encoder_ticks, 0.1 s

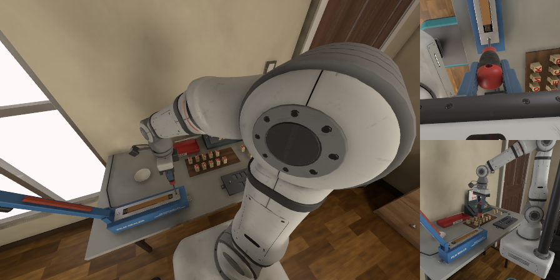R joints -29 -3 128 1 55 -59, 358 167 255, 0 1 -100, 100 -4 0, 31. Torso joints 486. Base. Camera 2 123 724, 70 -24 -67, -33 -94 0
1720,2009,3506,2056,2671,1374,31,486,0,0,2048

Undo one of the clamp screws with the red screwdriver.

1716,2012,3506,2051,2670,1035,0,486,0,0,2048
